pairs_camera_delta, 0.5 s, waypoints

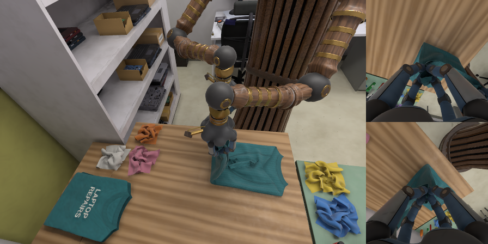R 184 -46 879, 11 67 74, 97 9 -23, 5, tips 0 -10 179, 11 5 180, -2 15 176, -15 -1 172. L 139 110 747, 12 66 74, -85 -32 42, 5, tips 0 10 179, 14 -3 180, -1 -15 175, -16 -1 179. Base. Camera 1699, -11 -66 -74

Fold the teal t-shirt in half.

R: position x=-33 y=-2 z=+6 rotation rx=+0.0 ry=-0.1 rz=+0.0 grip=-5 thumb thumb_x=+0 thumb_y=+21 thumb_z=-13 index index_x=-33 index_y=-5 index_z=-23 middle middle_x=+2 middle_y=-22 middle_z=-15 ring ring_x=+14 ring_y=+1 ring_z=-9 | L: position x=-34 y=-2 z=+7 rotation rx=+0.0 ry=-0.2 rz=+0.1 grip=-5 thumb thumb_x=+0 thumb_y=-21 thumb_z=-13 index index_x=-33 index_y=+3 index_z=-23 middle middle_x=+1 middle_y=+21 middle_z=-14 ring ring_x=+31 ring_y=+2 ring_z=-21 | base forward=-18 left=+28 turn_left=-0.1
